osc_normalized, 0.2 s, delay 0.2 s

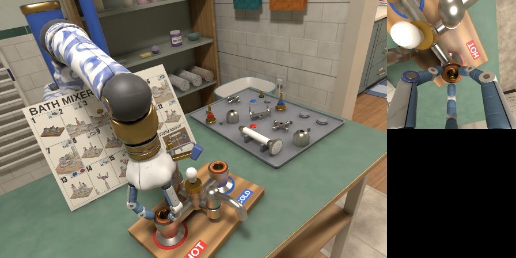R 717 -14 102, 3 2 -100, 64 -77 1, 37, tips 0 -28 147, 21 12 147, -24 14 146. Base. Camera 1068 -121 498, -74 43 -52, 57 81 -13

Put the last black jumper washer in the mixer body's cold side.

[0.000, 0.000, 0.000, 0.000, 0.000, 0.000, 0.54, 0.000, 0.000, 0.000, 0.000, 0.000, 0.000, 0.007, -0.004, -0.002, 0.000, 0.000, 0.000]
